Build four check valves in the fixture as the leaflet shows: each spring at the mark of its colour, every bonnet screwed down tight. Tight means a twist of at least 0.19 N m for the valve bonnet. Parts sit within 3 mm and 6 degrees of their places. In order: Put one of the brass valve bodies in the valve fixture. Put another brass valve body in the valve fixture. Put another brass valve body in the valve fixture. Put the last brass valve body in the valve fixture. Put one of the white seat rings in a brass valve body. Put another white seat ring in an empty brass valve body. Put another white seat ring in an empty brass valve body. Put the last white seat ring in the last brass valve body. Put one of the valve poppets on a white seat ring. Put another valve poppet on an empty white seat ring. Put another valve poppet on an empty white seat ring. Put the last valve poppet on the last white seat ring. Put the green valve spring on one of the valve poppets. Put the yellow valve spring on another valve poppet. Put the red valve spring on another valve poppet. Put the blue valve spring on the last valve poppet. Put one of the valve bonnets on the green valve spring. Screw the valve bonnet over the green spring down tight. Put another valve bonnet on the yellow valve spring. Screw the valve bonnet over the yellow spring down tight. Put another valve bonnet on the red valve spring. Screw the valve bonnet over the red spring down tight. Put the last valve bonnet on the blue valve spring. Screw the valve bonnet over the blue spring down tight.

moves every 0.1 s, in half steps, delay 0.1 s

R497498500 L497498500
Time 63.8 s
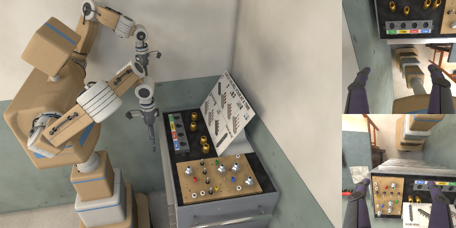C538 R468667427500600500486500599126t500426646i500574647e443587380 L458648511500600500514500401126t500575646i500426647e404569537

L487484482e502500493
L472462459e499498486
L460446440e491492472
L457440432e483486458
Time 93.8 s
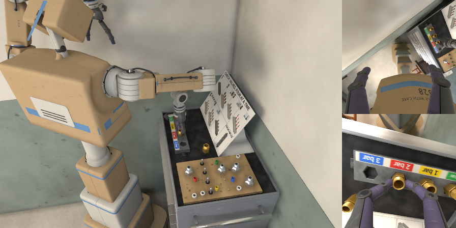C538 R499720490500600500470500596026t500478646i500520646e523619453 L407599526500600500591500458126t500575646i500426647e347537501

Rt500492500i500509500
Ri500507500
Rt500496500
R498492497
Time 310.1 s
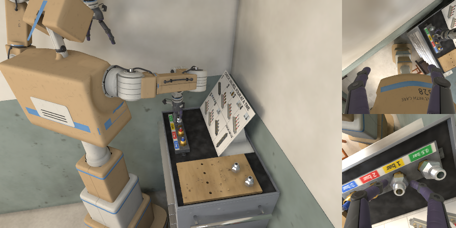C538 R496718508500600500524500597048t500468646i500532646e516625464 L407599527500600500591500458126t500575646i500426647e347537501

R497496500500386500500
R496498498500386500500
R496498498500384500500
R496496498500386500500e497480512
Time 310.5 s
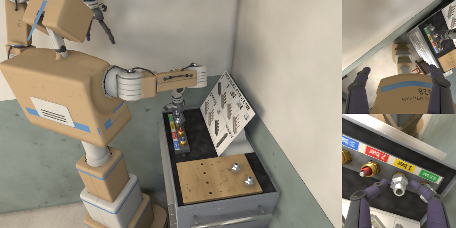C538 R496718508500600500445500583048t500468646i500532646e516622466 L407599527500600500591500458126t500575646i500426647e347537501

R496496498500386500500
R497496500500384500500
R497496500500384500500
R499496498502384499500
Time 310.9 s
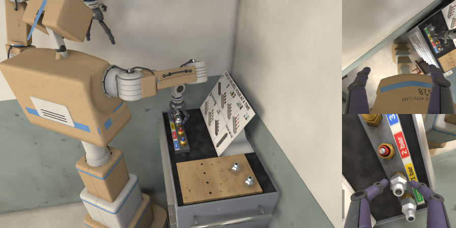C538 R496718508500600500401500517048t500468646i500532646e516618468 L407599526500600500591500458126t500575646i500426647e347537501

R496496498502384499500e495478514
R497496500500384500500
R497496500500384500500
R499496498500384500500
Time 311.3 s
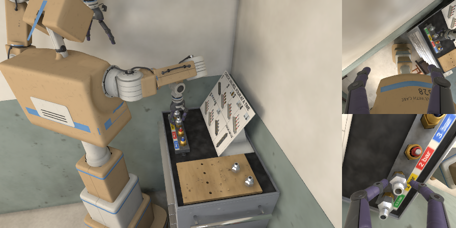C538 R496718508500600500421500439048t500468646i500532646e515614470 L407599526500600500591500458126t500575646i500426647e347537501

R498498497500386500500e496492505
R496496498502386499500
R496496498502386499500e498502504
R497496500500384500500
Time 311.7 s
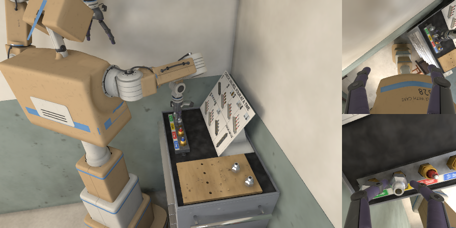C538 R496717508500600500491500400048t500468646i500532646e514612471 L407599526500600500591500458126t500575646i500426647e347536501

R499498498500386500500e498504501
R497496500502388499500e500508500
R496498498502386499500t500506500i500493500
R498498497500384500500t500511500i500488500e498504504
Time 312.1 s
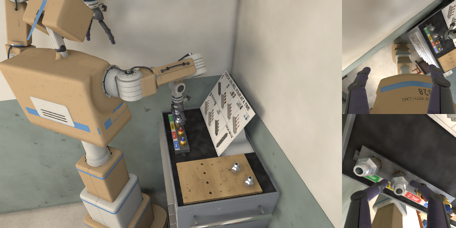C538 R496718508500600500565500424048t500468646i500532646e515612471 L407599527500600500591500458126t500575646i500426647e347537501

R497496500500394500500t500511500
R498496497500434500500t500504500i500494499
Rt500511496i500481493
R497498500500502500500t500522490i500466484
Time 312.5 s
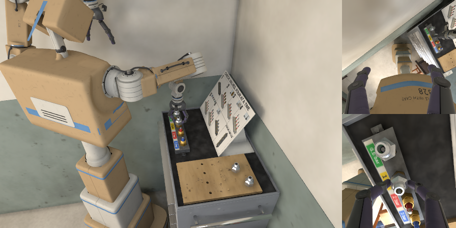C538 R496718508500600500596500474033t500475646i500525647e514611471 L407599526500600500591500458126t500575646i500426647e348537501

R497498500500518500500t500526488i500462480
R497496500500558500500t500528487i500460479
R496496498500596500500t500528487i500459478
R496496498500616500500
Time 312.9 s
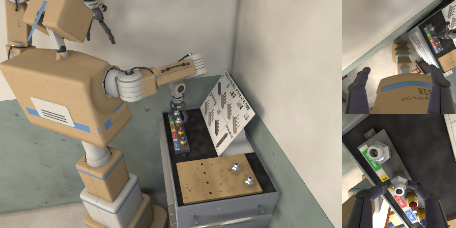C538 R496718508499600500587500450029t500477645i500523646e515612471 L407599526500600500591500458126t500575646i500426647e348537501

R496496498500620500500t500528487
R498496497499618498500
R498496497499618498500
R498496497500616500500
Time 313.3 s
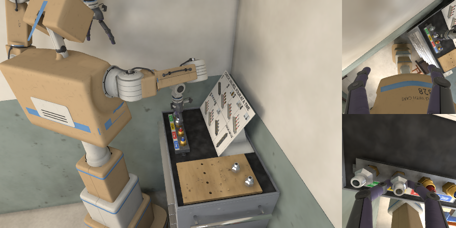C538 R496718508500600500520500402029t500477645i500523646e516617468 L407599527500600500591500458126t500575646i500426647e347537501

R498496497500618500500
R498496497500620500500e497514500
R496496498500616500500
R496496498500616500500
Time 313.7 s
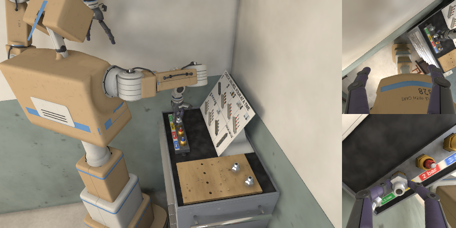C538 R496718508500600500441500420029t500477645i500523646e516621466 L407599526500600500591500458126t500575646i500426647e347537501

R496496498500620500500
R496496498498618501500
R496496498498616501500
R496496498500620500500e497512500
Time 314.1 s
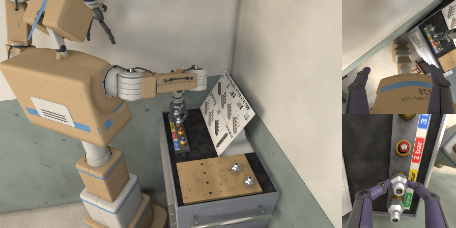C538 R496718508500600500400500491029t500477645i500523646e516624465 L407599526500600500591500458126t500575646i500426647e347537501

R496496498499618498500
R496496498500620500500e498498504
R496496498500616500500e498494507
R496496498500600500500
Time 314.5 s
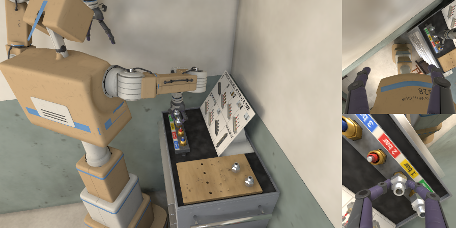C538 R496718508500600500426500568029t500477645i500523646e516626464 L407599526500600500591500458126t500575646i500426647e347537501

R496496498500580500500e498498504
R496496498500560500500
R496496498500544500500e499494506
R496496498500526500500
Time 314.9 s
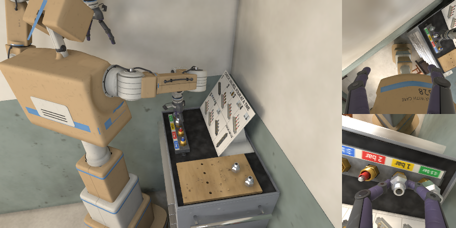C538 R496718508500600500471500596030t500477645i500523646e516625465 L407599526500600500591500458126t500575646i500426647e347536501

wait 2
Rt500527488i500460480
Rt500514495i500479493
R496494498t500499500i500500501
Rt500497500i500502500
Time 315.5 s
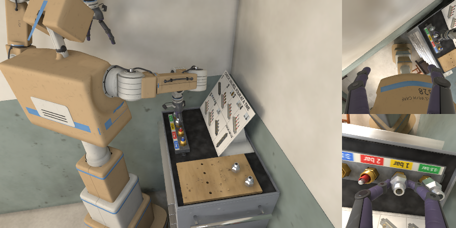C538 R497718508500600500476500597030t500477645i500524646e516625465 L407599527500600500591500458126t500575646i500426647e347537501

R496496498t500496500i500504500
Rt500493500i500506499
Rt500493500i500507499
Rt500496501i500505500
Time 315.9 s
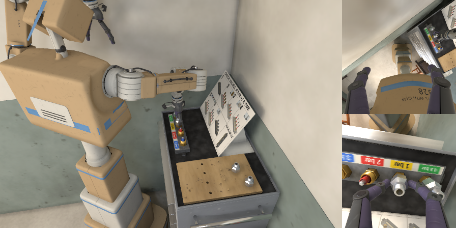C538 R496718508500600500477500597039t500472645i500528646e516625465 L407599526500600500591500458126t500575646i500426647e347537501

Ri500502501
R497484500
R497460500e507468502
R506442488500492500500e517446492
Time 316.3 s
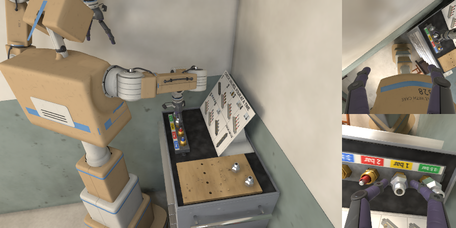C538 R496717508500600500478500597048t500468646i500533647e516624465 L407599526500600500591500458126t500575646i500426647e348537501

R522434466500480500500e527438473
R539444441500470500500e535450444
R556464421500466500500
R568482410498464501500
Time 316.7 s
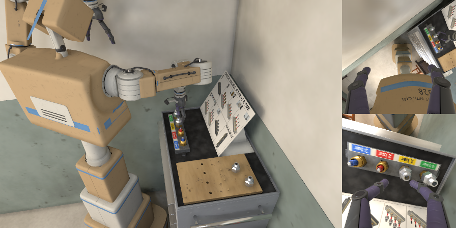C538 R501705502500600501466499594048t500468646i500532647e522613458 L407599527500600500591500458126t500575646i500426647e347536501

R571488407497462500500
R570492406499462498500
R570492406499460498500
R570494406500460500500
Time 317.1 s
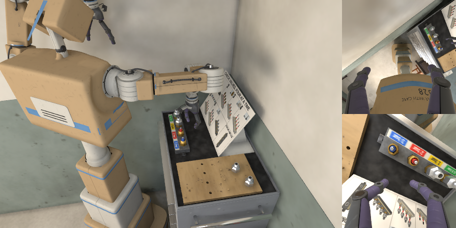C538 R514703486500600500445500584048t500468646i500532647e528610437 L407599526500600500591500458126t500575646i500426647e347537501

R570496406500460500500
R570500406499462498500
R570502406499462498500
R570502406499462498500
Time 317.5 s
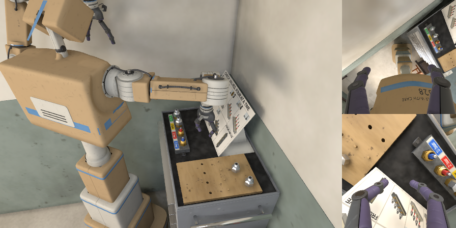C538 R531703464500600501422499563048t500468646i500532647e528609417 L407599526500600500591500458126t500575646i500426647e347537501

R569504409499462498500
R569508409499462498500
R566512408499462498500
R564516412499462498500
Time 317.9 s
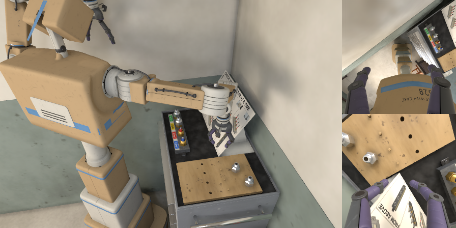C538 R547705445499600500408499539048t500468646i500532647e524609404 L407599526500600500591500458126t500575646i500426647e347537501

R559524419500464497500
R546528438500474497500
R527532460500486497500
R513526480
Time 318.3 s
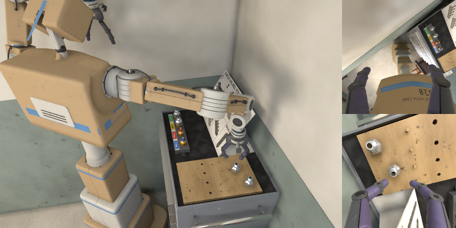C538 R559710429499600500401499517048t500468646i500532647e523609402 L407599526500600500591500458126t500575646i500426647e347537501

hold
hold
hold
hold
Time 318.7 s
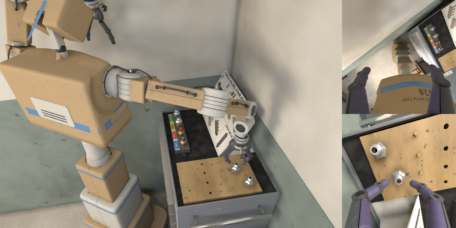C538 R561714426500600500401500515048t500468646i500532647e524610403 L407599527500600500591500458126t500575646i500426647e347537501

hold
hold
R497496502
hold
hold
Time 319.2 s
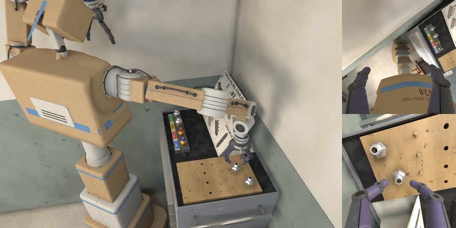C538 R561714427500600500401500515048t500468646i500532647e524610403 L407599526500600500591500458126t500575646i500426647e347537501

hold
R497520500
R497544500500502500500
R497548500
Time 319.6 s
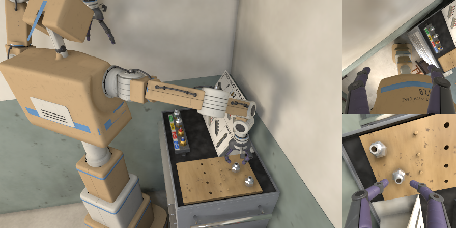C538 R562715427500600500401500515048t500468646i500532647e524610404 L407599526500600500591500458126t500575646i500426647e347537501

R497534500
R496518498
R496508498
hold
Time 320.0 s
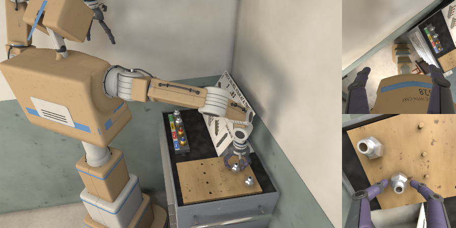C538 R562724427500600500401500516048t500468646i500532647e525614409 L407599527500600500591500458126t500575646i500426647e347537501

hold
hold
Rt500512500i500487500
Rt500508498i500489497
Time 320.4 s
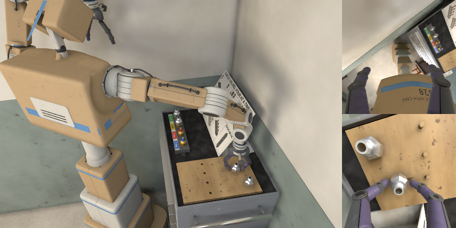C538 R562724427500600500401500516047t500468646i500532647e525614409 L407599526500600500591500458126t500575646i500426647e347537501

Rt500504500i500496500
Rt500503499i500496499
R496496498t500515496i500480494
Rt500526490i500464484
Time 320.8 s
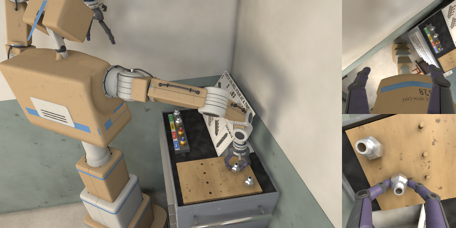C538 R562724427500600500401500516033t500475646i500525647e525614409 L407599526500600500591500458126t500575646i500426647e347537501

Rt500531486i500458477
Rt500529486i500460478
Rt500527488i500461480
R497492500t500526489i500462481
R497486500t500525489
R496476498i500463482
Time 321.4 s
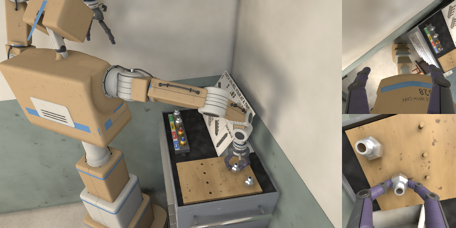C538 R562724427500600500401500516029t500478645i500523646e525614409 L407599526500600500591500458126t500575646i500426647e347537501

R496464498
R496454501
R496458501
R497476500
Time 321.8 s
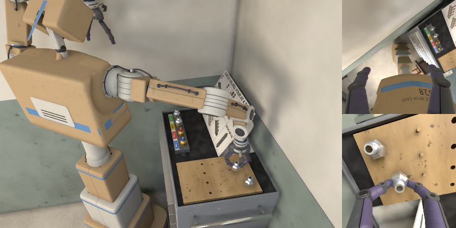C538 R562718427500600500401500516029t500478645i500523646e525611405 L407599526500600500591500458126t500575646i500426647e347537501

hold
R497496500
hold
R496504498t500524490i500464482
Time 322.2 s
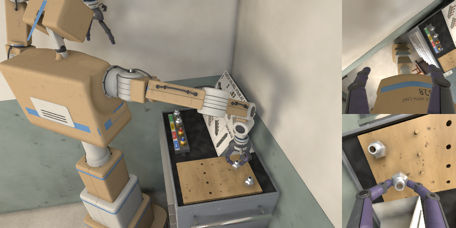C538 R562716427500600500401500516029t500478645i500523646e524611404 L407599526500600500591500458126t500575646i500426647e347537501

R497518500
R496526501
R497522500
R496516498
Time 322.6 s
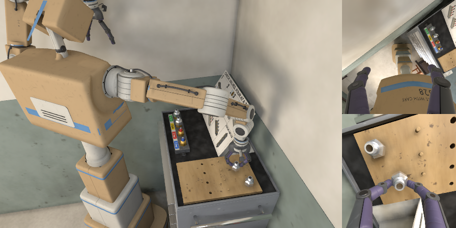C538 R562719427500600500401500516029t500477645i500523646e525612407 L407599526500600500591500458126t500575646i500426647e347537501

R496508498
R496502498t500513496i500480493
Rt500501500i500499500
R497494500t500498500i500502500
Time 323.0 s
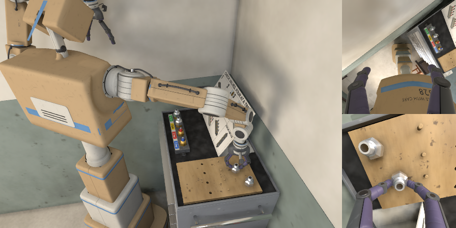C538 R562723427500600500401500516029t500477645i500523646e525614408 L407599526500600500591500458126t500575646i500426647e347537501

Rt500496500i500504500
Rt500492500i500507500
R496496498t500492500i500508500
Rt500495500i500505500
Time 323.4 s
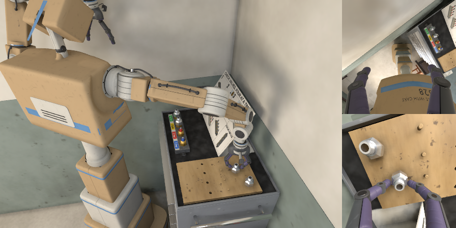C538 R562723427500600500401500516038t500473646i500527647e525613408 L407599526500600500591500458126t500575646i500426647e347537501

Ri500502500
R496500498
R495506494
R494508492t500512500i500488500
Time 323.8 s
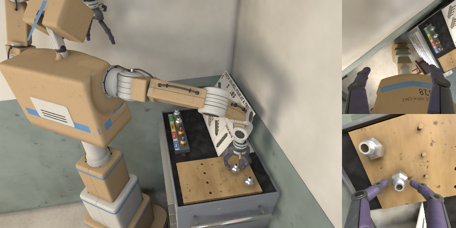C538 R562723427500600500401500516048t500468646i500532647e525614408 L407599526500600500591500458126t500575646i500426647e347537501

hold
R496498498t500505500i500495500
Rt500506498i500489497
Rt500516494i500475490
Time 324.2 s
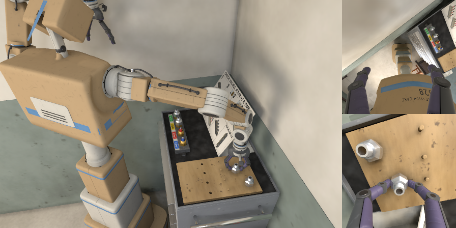C538 R561724426500600500401500516033t500475646i500525647e525614408 L407599526500600500591500458126t500575646i500426647e347537501

Rt500525489i500464482
Rt500526488i500463481
R497492500t500528488i500462481
R497486500i500461480
R494476499t500528488
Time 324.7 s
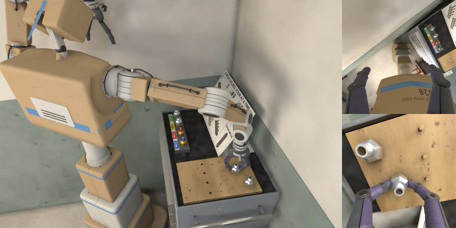C538 R561724426500600500401500516029t500477645i500523646e525614408 L407599526500600500591500458126t500575646i500426647e347537501

R494464499
R496454498
R497460500
R497476500
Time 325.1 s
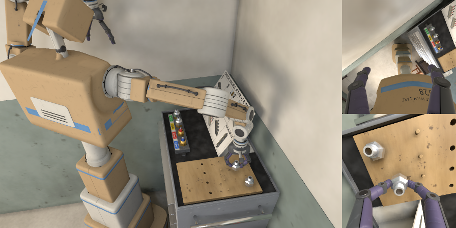C538 R561718426500600500401500516029t500477645i500523646e524611405 L407599526500600500591500458126t500575646i500426647e347537501

hold
hold
hold
R488478507500476500500
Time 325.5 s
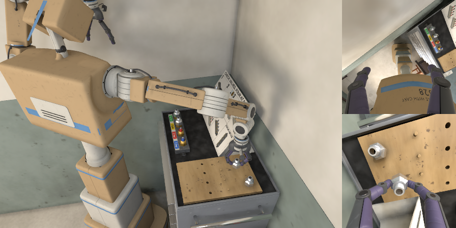C538 R561716426500600500401500516029t500477645i500523646e524610404 L407599526500600500591500458126t500575646i500426647e347537501

R476460521500446500500
R455456541500416500500
R440462557500398500500
R431470569500388500500
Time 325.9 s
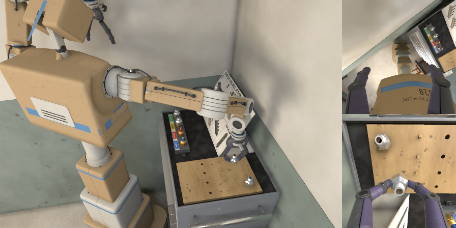C538 R557710430500600500402500482029t500477645i500523646e523609401 L407599526500600500591500458126t500575646i500426647e347537501

R428476571500384500500
R428484571498386501500
R428488571500386503500
R427490572500384503500
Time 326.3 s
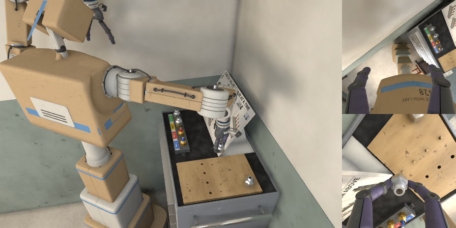C538 R543706445501600500445500416029t500477645i500523646e524608403 L407599527500600500591500458126t500575646i500426647e347537501

R425490571501384502500
R425492571501384502500e517506560
R427494569500388500500
R428494574500386500500
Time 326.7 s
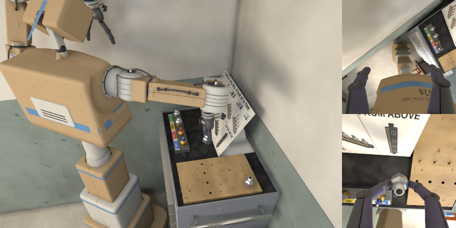C538 R528705459500600500525500403029t500477645i500523646e527610412 L407599526500600500591500458126t500575646i500426647e347537501

R427496572501386502500
R428498571501386502500
R427498569500386500500
R430500567500390500500e492502593
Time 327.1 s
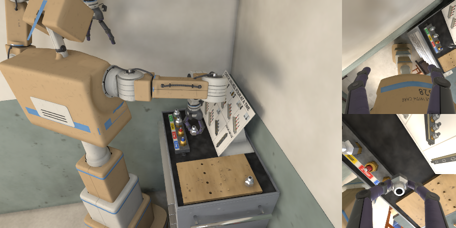C538 R514705474500600500588500453029t500477645i500523646e528613429 L407599527500600500591500458126t500575646i500426647e347537501

R433502565501402502500e486492592
R447506549501440502500e485494574
R464508532e485504551
R481508514e492506523
